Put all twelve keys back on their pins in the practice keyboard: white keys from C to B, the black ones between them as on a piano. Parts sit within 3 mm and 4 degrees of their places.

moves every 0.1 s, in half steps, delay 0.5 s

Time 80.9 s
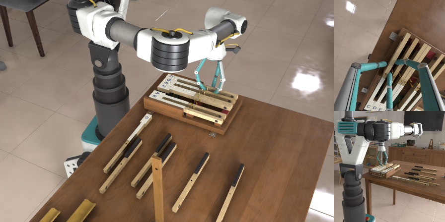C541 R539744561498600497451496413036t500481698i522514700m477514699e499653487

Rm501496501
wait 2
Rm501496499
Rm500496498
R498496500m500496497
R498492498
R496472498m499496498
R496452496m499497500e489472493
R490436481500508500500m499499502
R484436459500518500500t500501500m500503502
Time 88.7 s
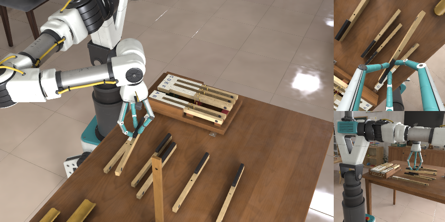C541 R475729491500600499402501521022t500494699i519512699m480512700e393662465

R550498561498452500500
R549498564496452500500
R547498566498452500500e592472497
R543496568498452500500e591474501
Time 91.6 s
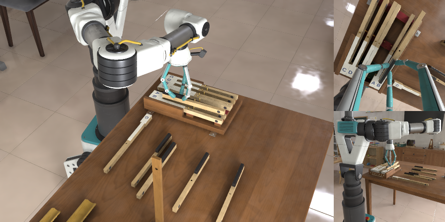C541 R508735539502600496454498411022t500494699i519512699m480512700e466648465

R502512500502500504500
R502512502
R502510502502498504500
hold
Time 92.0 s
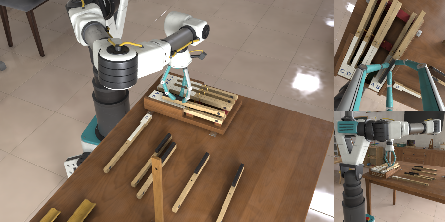C541 R508737539502600496454498411022t500494699i519512699m480512700e466650465

hold
R498498502
hold
hold
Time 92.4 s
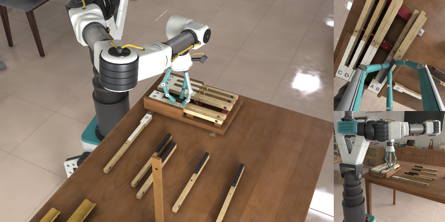C541 R508740539500600497454498411022t500494699i519512699m480512700e466651465

Rt500490499i499498501m501498500
Rt500493497i499496501m501497500
Rt500493497i499496501
Rt500492500i499496500
Rt500495502m502498499
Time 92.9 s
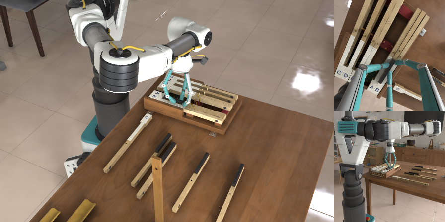C541 R508740539499600498454498411022t500494699i519512699m480512700e466651465

Rt500499503i498496498
hold
hold
hold
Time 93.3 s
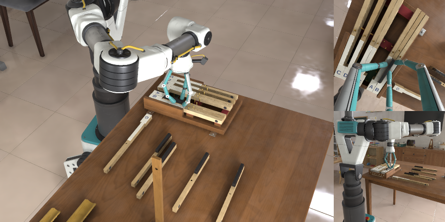C541 R508740539500600498454498411028t500484697i519511701m480511700e466651465

R498496502
R498490500
R496470496500502500500
R493452493500506500500i501501500m499501500
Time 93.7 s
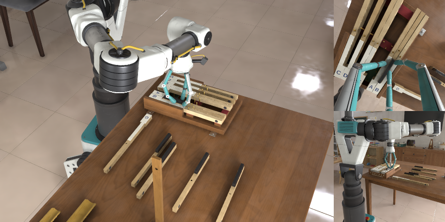C541 R508740539500600498454498411027t500483700i519511699m481511699e466651465

R487448475500518500500i502504501
R480458458500530500500i501503501
R474474442500542500500
R468488437500546500500e403502475
R464494437500548500500e402508480
R460496438500548500500
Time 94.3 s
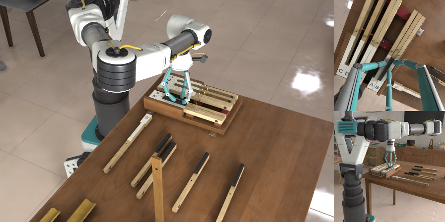C541 R508735538500600498453498412027t500483700i519510699m482510699e463649464

R458498440500548500500t500499500
R456498442500548500500
R452498444498548500500
R450498447498548500500
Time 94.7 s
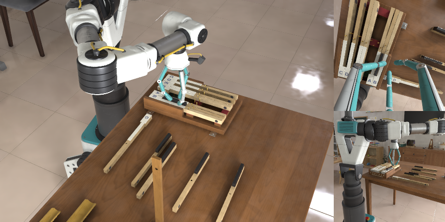C541 R504731528499600498433498426028t500483700i519512700m481511699e447649459

R449498449498548500500
R445498451500550500500
R443498453500550498500
R439498456500548500500
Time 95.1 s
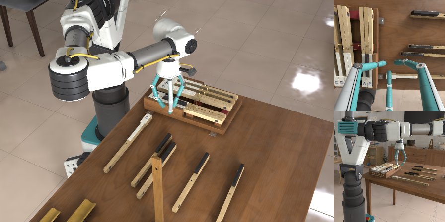C541 R496731517499600499415499448029t500482700i519512700m481511699e430653457

R438498458500548500500
R436498460500548500500
R432498461500548500500
R428500463500548500500e392532547
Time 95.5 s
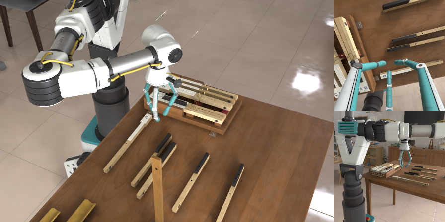C541 R488731507499600500403499475029t500482700i519512700m481511699e412657459

R426506465500548500500e395534555
R424518467500548502500e397534560
R431536473500542502500e406532562
R440552478500536500500e420526560
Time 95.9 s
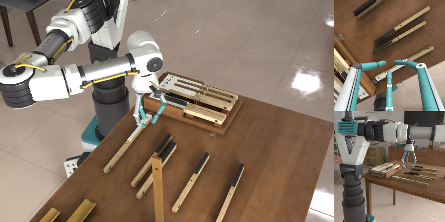C541 R477731499500600500400500504029t500482700i519512700m481511699e394662464

R461558488498524500500e448516541
R479552494
R492534501
hold
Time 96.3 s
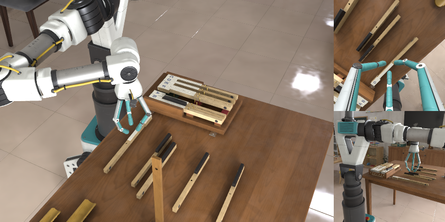C541 R464733493500600501406500533029t500482700i519512700m481511699e376668474

hold
R498498504500500500500
hold
Ri504502500m496502501
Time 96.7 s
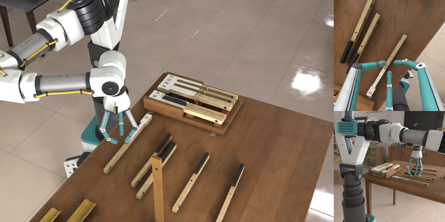C541 R458743490500600500411500545029t500482700i519512700m481511699e370669479

R500498502
Rm497502500
hold
hold
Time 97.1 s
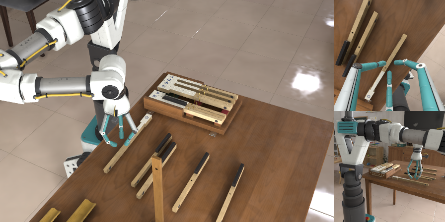C541 R458744490500600500411500545029t500482700i519512700m481511699e370669479

hold
hold
hold
hold
hold
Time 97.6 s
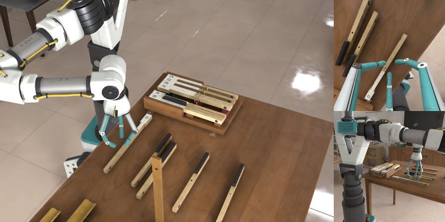C541 R458744490500600500411500545035t500482700i523514700m477513699e370669479

R498506502
R498516500
R498524500
R498528500
R498526502
R498522502
R500516502
R500510502e500506502
R500504502
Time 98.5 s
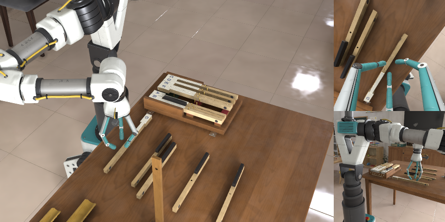C541 R458747490500600500411500545035t500482700i523514700m477513699e370669479

hold
hold
hold
Rt500512500
